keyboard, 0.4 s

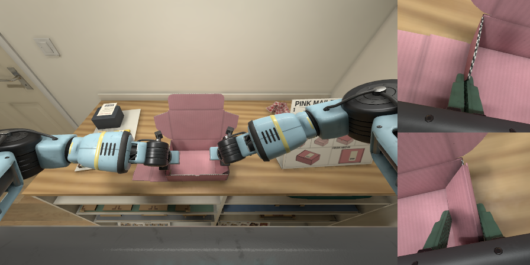R 97 526 364, -1 87 50, 100 0 2, 42. L -130 537 349, -1 88 47, 100 0 1, 3. Base. Head 0 46. Camera 569, 0 72 70, 100 0 0

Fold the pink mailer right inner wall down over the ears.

R> a4 r20 s3 k3 x1 L> f3 k1 x3
